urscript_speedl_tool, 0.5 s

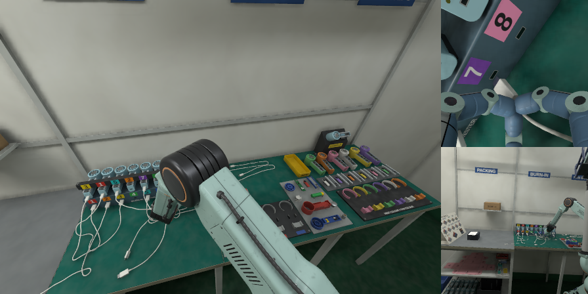R -233 698 524, -16 69 71, 21 73 -65, 0, tips 0 -7 131, 8 4 132, -8 4 132. Base. Camera 731, 0 59 81, 100 0 0

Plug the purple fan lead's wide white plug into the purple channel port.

speedl(in_tool([0.004, -0.006, 0.007, 0.05, 0.00, 0.08]), a=5)
rq_move(255)
set_thumb([0.000, 0.000, 0.000])
set_index([0.000, 0.000, 0.000])
set_middle([0.000, 0.000, 0.000])
set_base([0.000, 0.000, 0.000])
